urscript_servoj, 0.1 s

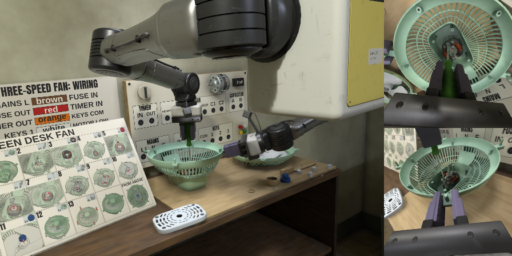R joints 39 55 -87 119 -48 -30 -79, 435 -139 133, 74 62 -26, 64 -76 0, 16. L joints 87 7 -107 82 90 -73 -152, 523 -41 190, 0 0 -100, 73 68 0, 19. Torso joints 430. Base. Camera -314 591 431, 77 -60 -20, -62 -78 -6
servoj([0.6722, 0.9674, -1.5228, 2.0828, -0.8371, -0.5209, -1.3829]) # right
rq_move(212) # right
servoj([1.5231, 0.1243, -1.8682, 1.4321, 1.5680, -1.2656, -2.6466]) # left
rq_move(202) # left
set_torso([0.430])
set_base([0.000, 0.000, 0.0000])

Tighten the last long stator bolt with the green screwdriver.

servoj([0.6724, 0.9675, -1.5227, 2.0828, -0.8377, -0.5194, -1.3824]) # right
rq_move(231) # right
servoj([1.5234, 0.1238, -1.8685, 1.4321, 1.5678, -1.2662, -2.6305]) # left
rq_move(223) # left
